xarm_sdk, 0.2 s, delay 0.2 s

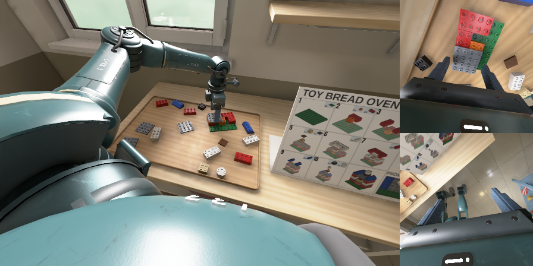R 396 -264 330, 0 0 -100, 0 -100 0, 110. L 529 329 62, 0 -1 -100, -68 -74 0, 74. Base. Head 40 48. Camera 90 51 495, 52 43 -74, 64 -77 0
right.set_servo_cartesian([396.2, -263.7, 329.7, -180.0, 0.0, 0.0])
right.set_gripper_position(850)
left.set_servo_cartesian([528.9, 329.5, 61.6, 179.7, -0.1, -42.7])
left.set_gripper_position(570)
base.move(0.0, 0.0, 0.0)
head.move(39.9, 47.7)

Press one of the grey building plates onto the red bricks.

right.set_servo_cartesian([396.3, -263.6, 329.3, -180.0, 0.0, 0.0])
left.set_servo_cartesian([529.0, 328.8, 64.0, 179.7, -0.1, -42.7])
left.set_gripper_position(323)
